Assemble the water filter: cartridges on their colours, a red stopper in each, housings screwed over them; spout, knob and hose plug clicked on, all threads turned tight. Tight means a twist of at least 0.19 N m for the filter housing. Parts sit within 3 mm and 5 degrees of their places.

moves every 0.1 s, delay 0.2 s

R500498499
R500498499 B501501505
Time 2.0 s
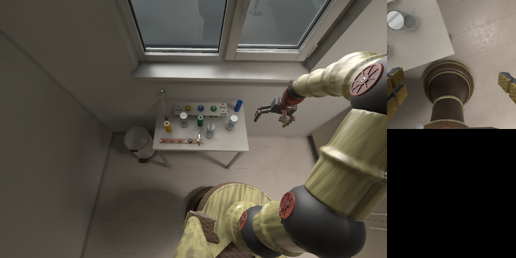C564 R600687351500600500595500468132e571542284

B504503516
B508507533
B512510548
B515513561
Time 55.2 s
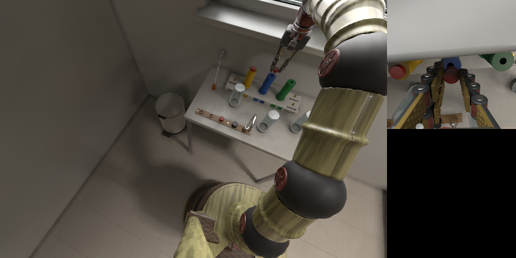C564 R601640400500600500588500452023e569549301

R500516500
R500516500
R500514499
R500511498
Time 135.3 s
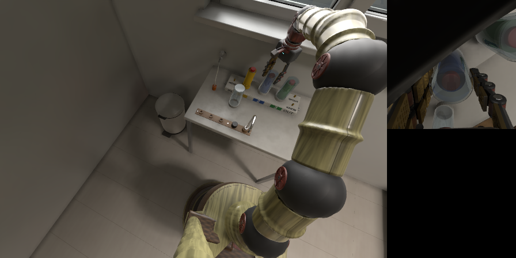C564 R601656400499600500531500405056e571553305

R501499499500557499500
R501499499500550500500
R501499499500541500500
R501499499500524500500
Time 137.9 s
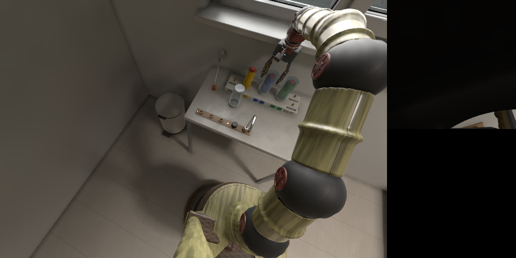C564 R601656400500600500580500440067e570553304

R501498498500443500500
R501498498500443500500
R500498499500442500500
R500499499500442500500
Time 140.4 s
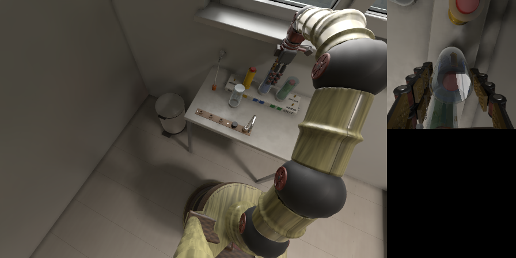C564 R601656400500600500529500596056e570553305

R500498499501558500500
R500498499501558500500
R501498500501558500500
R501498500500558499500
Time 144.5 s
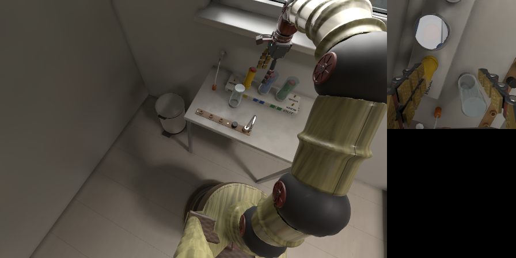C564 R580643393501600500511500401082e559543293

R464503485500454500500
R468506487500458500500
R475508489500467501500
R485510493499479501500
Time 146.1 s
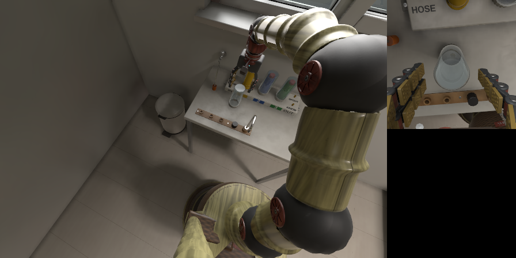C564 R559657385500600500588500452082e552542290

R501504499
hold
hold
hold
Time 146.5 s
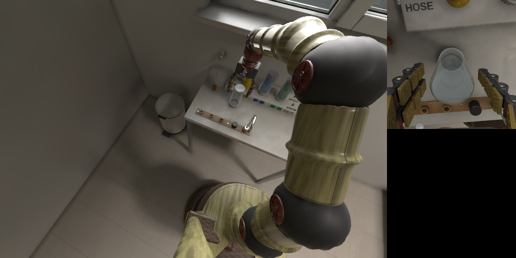C564 R559664385500600500588500452083e553544293

R500498499500500500468
hold
hold
hold
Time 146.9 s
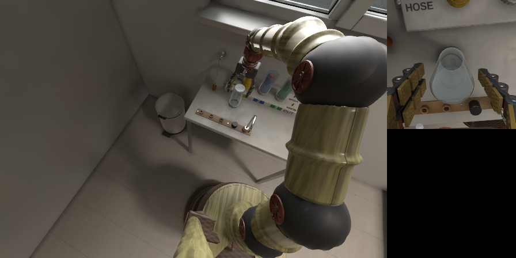C564 R559664385500600500588500452082e553544293

hold
hold
hold
hold
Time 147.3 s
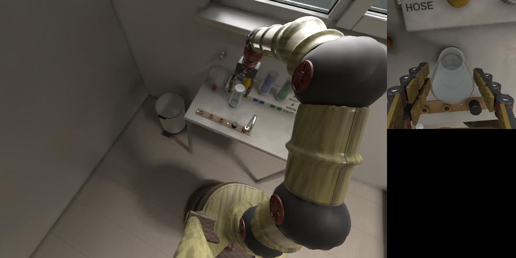C564 R559664385500600500588500452064e553544293

hold
hold
R501496499
R501490499
R501478499
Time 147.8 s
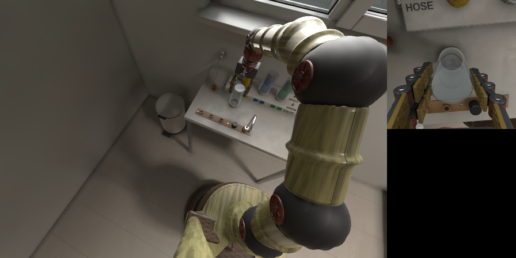C564 R559664385500600500588500452056e553544293

R501464499
R502452501
R503444502
R505439506
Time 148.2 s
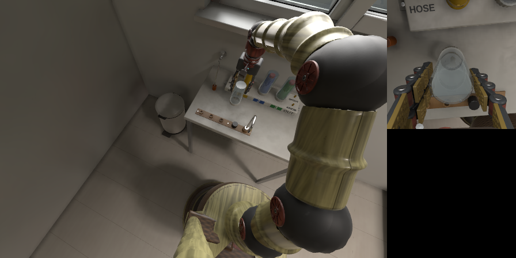C564 R559657385500600500588500452056e552542289

R508438509
R512442515
R516448521500499500500
R522459528500498500500
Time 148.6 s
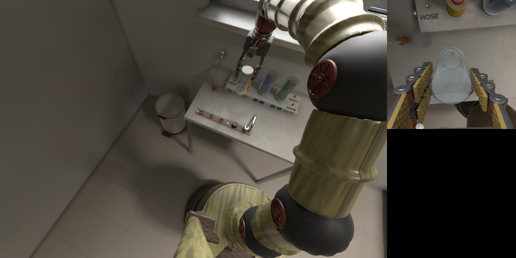C564 R561633388500600500588500452056e553537286

R527473535500498500500
R529488538
R528498538500499500500
R522504529501498499500
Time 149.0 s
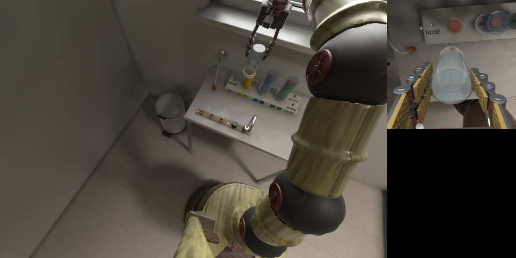C564 R570615401500600500589500454056e558544299

R514508516
R506507505
R502502500501500500500
hold
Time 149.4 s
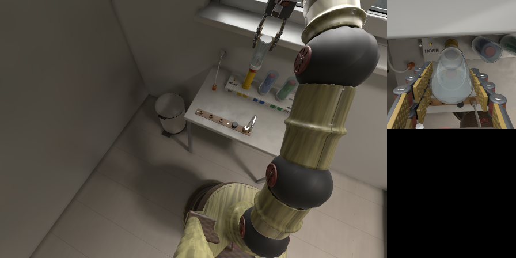C564 R578617410500600499590500456056e560550306

hold
hold
hold
R500505498
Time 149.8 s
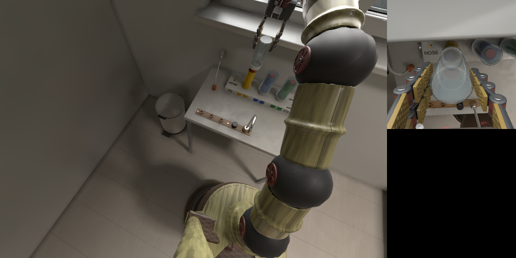C564 R578618411500600500590500456056e561550307

R500512498500498500500
R500519498500491500500
R501520499500483500500
R501520498500472500500
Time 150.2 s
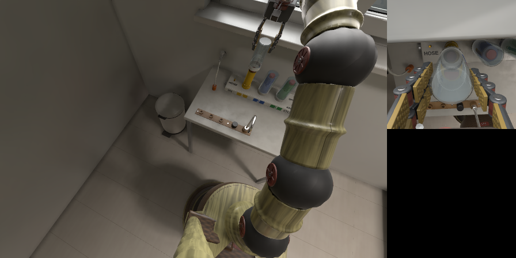C564 R578621411500600500590500457056e561551307

R501518498500464500500
R500517498500458500500
R500516499500457500500
R500518498500456500500
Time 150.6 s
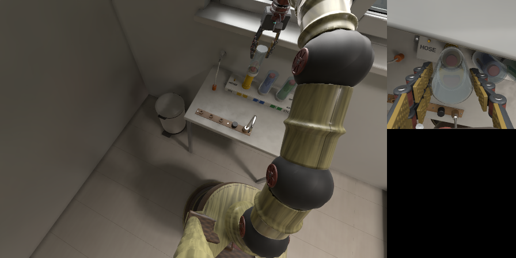C564 R578630411500600500600500492056e561551307

R501518498500456500500
R501518498500456501500
R501517499500456501500
R500519498500456500500
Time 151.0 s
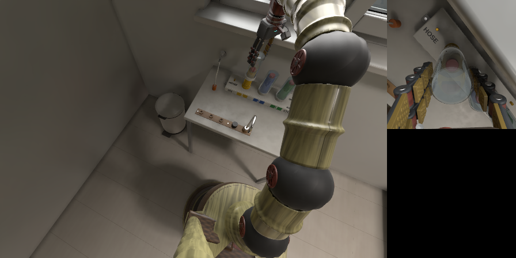C564 R578638411500600500586500552056e561553308

R500517498501457500500
R500515498501463500500
R501512499500470500500
R501513498500481500500
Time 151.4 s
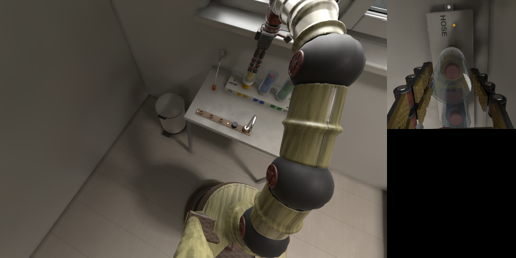C564 R578647411500600500539500592056e561554309

R500512499500491500500
R500510498500497500500
R500508499
R500505498
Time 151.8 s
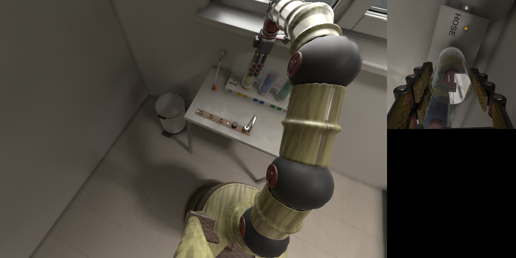C564 R578653411500600500510500599056e561556310

R500505498500503500500
R500505498500515500500
R500505498500530500500
R500505498500545500500
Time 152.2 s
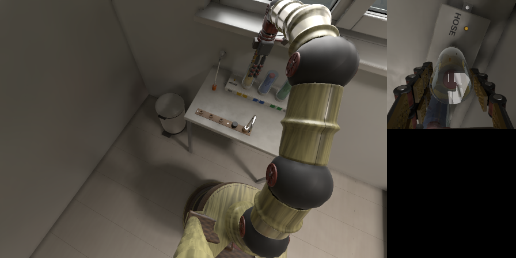C564 R578654411500600500512500599056e561557311

R500505498501554500500
R500505498501558500500
R500505498500558500500
R500504498500559500500
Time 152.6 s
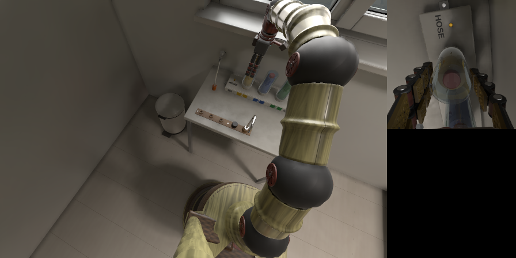C564 R578654412500600500562500579056e561557311

R500504498500559500500
R500504498500559500500
R500504498500559500500
R500504498501559500500
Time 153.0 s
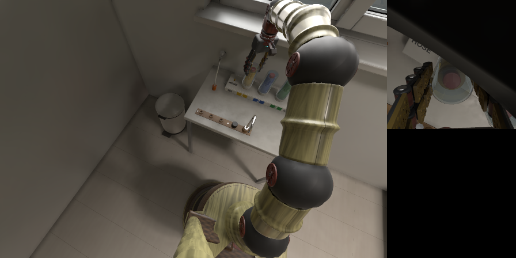C564 R578654412500600500600500509056e561557311

R500504498501559500500
R500504498500559500500
R500504498500559501500
R500504498500559501500
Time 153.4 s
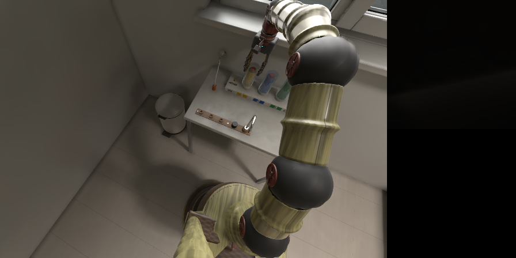C564 R578654412500600500574500433056e561557311

R500504498500559500500
R500503498501559500500
R500503498501558500500
R500503499501551500500
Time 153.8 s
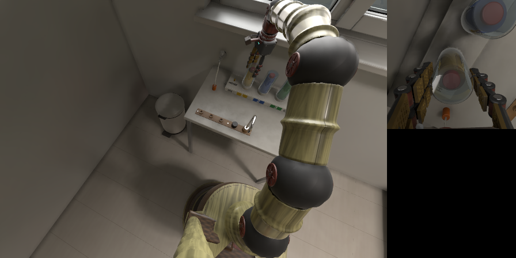C564 R578654412500600500500500400056e561557312

R500503499501541500500
R500503499501524500500
R500503499501510500500
hold
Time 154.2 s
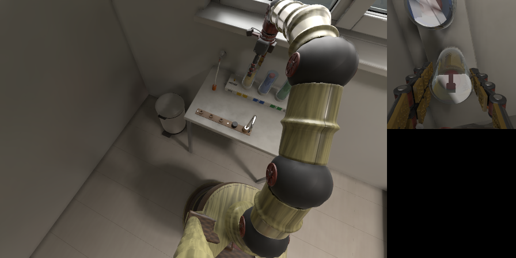C564 R578654411500600499435499424056e561557312

hold
R500503499500500500511
hold
hold
hold
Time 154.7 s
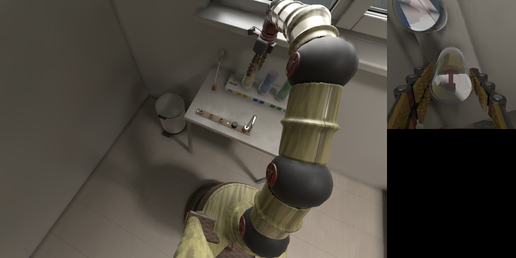C564 R578654412500600499429499429056e561557312

hold
hold
R501497497501498500500
R501498498501485500500
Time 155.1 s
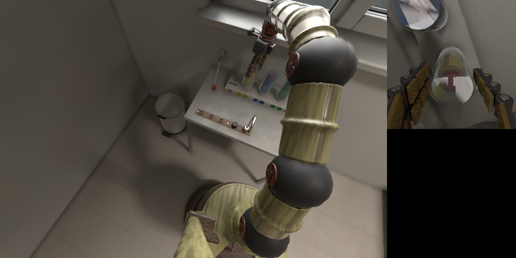C564 R578656411500600499429499429067e561557311

R501498499500470500500
R500497499500456500500
R500498499500447500500
R500498498500443500500
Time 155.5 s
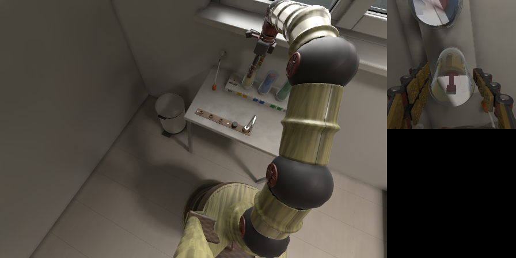C564 R578656411500600500452500412067e561557311

R501498499500442500500
R501497499500442500500
R501497499500443500500
R501498498500443500500
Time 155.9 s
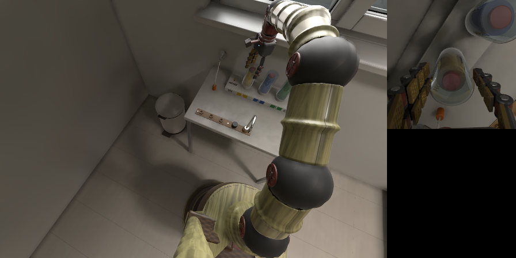C564 R578655411500600500530500405067e561557311

R501498499500442500500
R501498499500442500500
R500497499500443500500
R500497499500443500500
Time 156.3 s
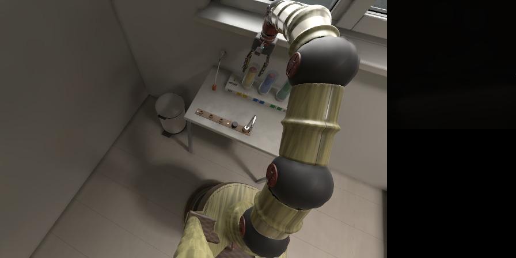C564 R578655411500600500594500467067e561557311

R500497499500442500500
R501498499500442500500
R501498499500442500500
R501498499500443500500
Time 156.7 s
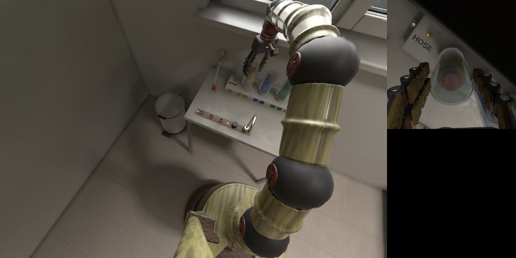C564 R578655411500600500593500537067e561556311

R500498499500444500500
R500498498500450500500
R500498498500459500500
R501498499500476500500
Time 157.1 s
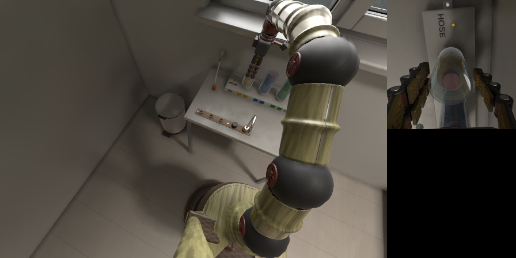C564 R578655411500600500537500593067e561557311

R501498499
hold
hold
hold
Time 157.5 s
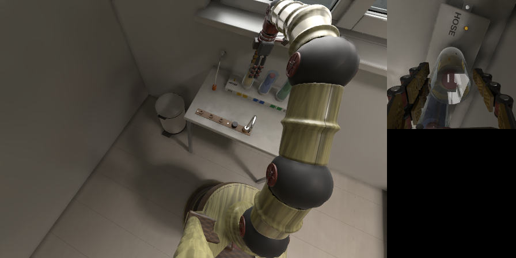C564 R578655411500600500509500600068e561557311

R500498499500500500482
hold
hold
hold
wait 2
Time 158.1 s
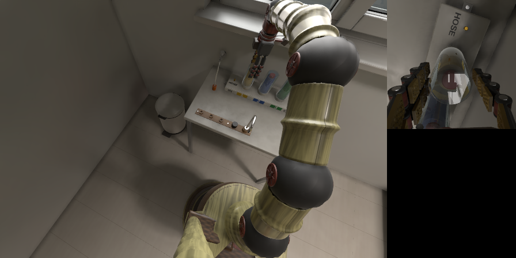C564 R578655411500600500509500600063e561557311

hold
hold
R501498499501503500504
R501499499501515500500
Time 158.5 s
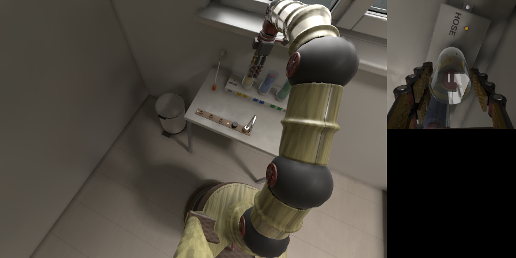C564 R578655411500600500509500600056e561557311

R501499499501530500500
R501499499501544500500
R501499499501553500500
R501499499501557500500
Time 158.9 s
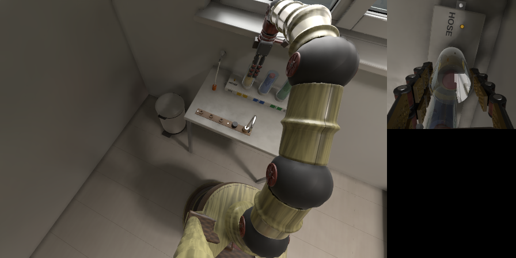C564 R578655411500600500537501593056e561557311

R501499499501558499500
R501499499501558499500
R501499499501558499500
R501499499501557499500
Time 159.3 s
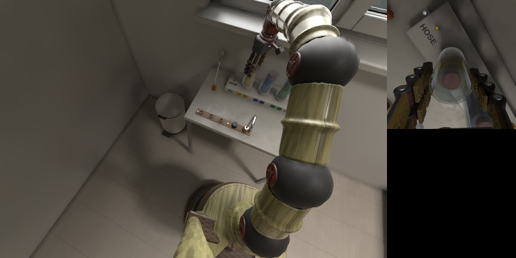C564 R578655411499600500593501538056e562557311

R501499499500557499500
R501499499500558499500
R501499499500558499500
R501499499500558499500
